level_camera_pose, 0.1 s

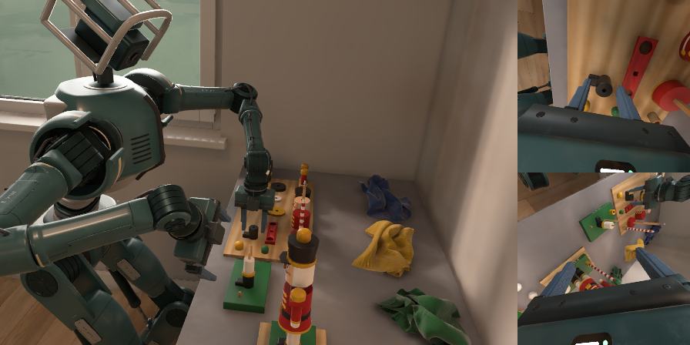R -55 523 789, 33 73 60, 18 -67 72, 110. L 21 724 1206, 0 100 0, 99 0 -15, 46. Base. Camera 1501, 2 41 91, 100 -5 0
R486631447533573560518433572110 L505681551500600500599500485046 B500500500

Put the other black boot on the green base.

L505682551500600500599500484046
